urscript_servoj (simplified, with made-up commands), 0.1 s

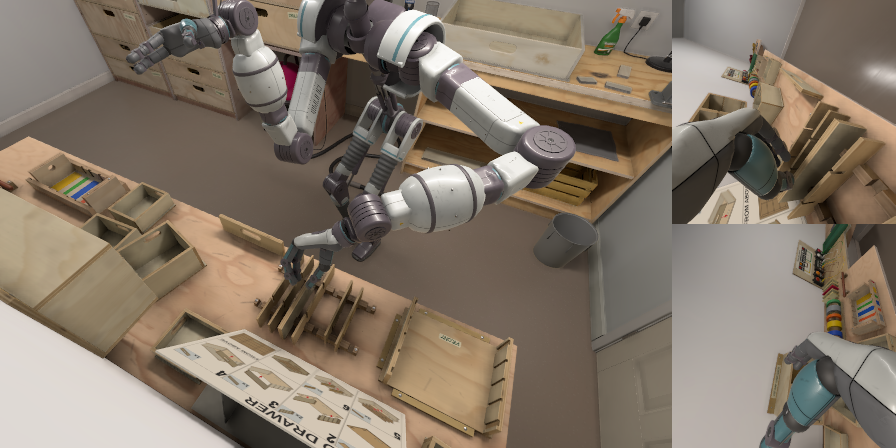R joints 70 -21 -4 132 -11 -91 96, 731 -37 538, 72 69 8, 67 -67 -32, 119, tips 21 -14 152, 30 130 154, 6 130 155. L joints 94 78 -75 108 89 -34 -58, 740 418 121, 54 19 -82, -32 95 0, 18, tips 21 -39 153, 30 -77 155, 6 -77 154. Torso joints 418. Base. Camera 982 757 849, -46 -44 -77, -71 70 3
right: servoj([1.2297, -0.3740, -0.0772, 2.2971, -0.1863, -1.5969, 1.6681])
right: rq_move(0)
right: set_thumb([0.021, -0.014, 0.152])
right: set_index([0.030, 0.130, 0.154])
right: set_middle([0.006, 0.130, 0.155])
left: servoj([1.6433, 1.3678, -1.3039, 1.8786, 1.5553, -0.5969, -1.0083])
left: rq_move(217)
left: set_thumb([0.021, -0.039, 0.153])
left: set_index([0.030, -0.077, 0.155])
left: set_middle([0.006, -0.077, 0.154])
set_torso([0.418])
set_base([0.000, 0.000, 0.0000])

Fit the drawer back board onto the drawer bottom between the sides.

left: servoj([1.6362, 1.3682, -1.3052, 1.8771, 1.5537, -0.5873, -1.0153])
left: rq_move(216)
left: set_index([0.030, -0.077, 0.154])
left: set_middle([0.006, -0.078, 0.154])
set_base([0.000, 0.000, 0.0001])
